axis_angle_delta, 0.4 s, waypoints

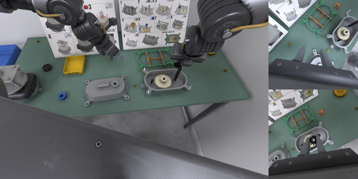R 526 -71 198, 48 5 -87, 10 -99 0, 21. L 527 212 155, 38 -32 -87, -64 -77 0, 48. Base. Head 16 60. Camera 115 17 592, 48 14 -87, 27 -96 0

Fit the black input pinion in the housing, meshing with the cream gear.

right position: -2.6 8.5 -4.6; rotation: -0.02 0.01 1.00 10.0; gripper: 0.0
left position: 0.0 0.0 0.0; rotation: -0.90 -0.39 -0.17 0.1
base: 0.0 0.0 0.0
